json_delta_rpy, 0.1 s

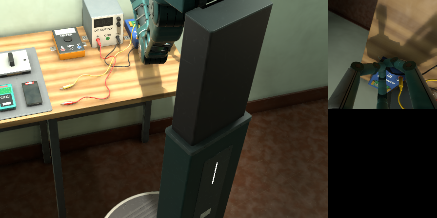R 474 -333 66, 16 -22 -96, 45 88 -12, 0, tips 0 -1 143, 10 6 149, -9 5 149. Base. Camera -767 811 1311, 51 -50 -70, -64 -76 8

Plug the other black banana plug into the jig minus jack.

{"arm": {"position": {"x": 6.3, "y": -2.4, "z": 6.2}, "rotation": {"roll": 5.7, "pitch": -2.8, "yaw": -2.5}, "grip": 0.09}}
